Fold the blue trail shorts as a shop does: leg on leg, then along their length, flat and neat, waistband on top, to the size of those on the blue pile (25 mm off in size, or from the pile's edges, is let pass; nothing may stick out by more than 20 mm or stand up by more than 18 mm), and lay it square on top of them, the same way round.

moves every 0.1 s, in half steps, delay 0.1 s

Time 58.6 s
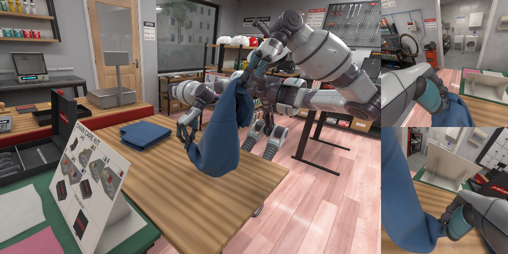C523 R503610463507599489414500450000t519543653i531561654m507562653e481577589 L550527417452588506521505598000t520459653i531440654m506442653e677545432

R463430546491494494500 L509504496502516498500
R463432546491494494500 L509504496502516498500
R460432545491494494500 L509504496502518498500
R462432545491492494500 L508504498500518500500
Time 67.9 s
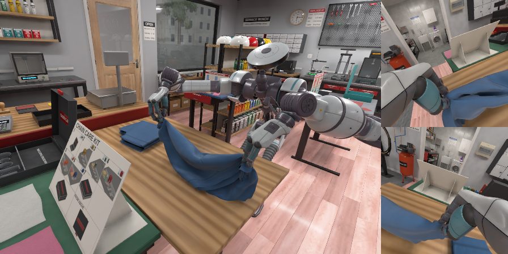C523 R468593486514597478430494429000t519543653i531561654m506561654e476578627 L559593396478597514569506572000t520459653i531440654m506442653e696575432

R531518532503500495500 L533520532505502497500
R528516529503500495500 L528516529505502497500
R526516525504500497500 L526514527504500497500
R521514522504500497500 L523512524504500497500
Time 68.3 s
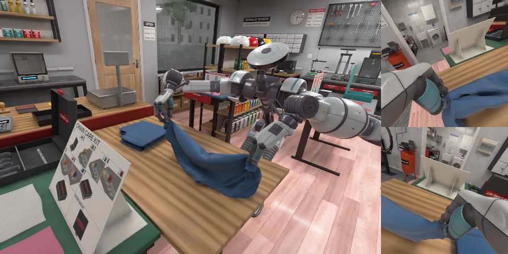C523 R474597493517596480430497429000t519543653i531561654m506561654e477579634 L566597403479596517570503572000t520459653i531440654m506442653e704575433

R518510519 L520510518
R515506515 L515508515502500498500
R513506514 L513508512502500498500
R508506511502500498500 L510506510
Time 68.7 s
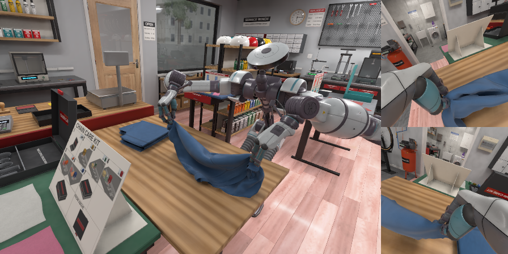C523 R478599497518597481430499429000t519543653i531561654m506561654e477580637 L570599407481597517570501572000t520459653i531440654m506442653e709575435

R506504507 L507504507
hold
hold
hold
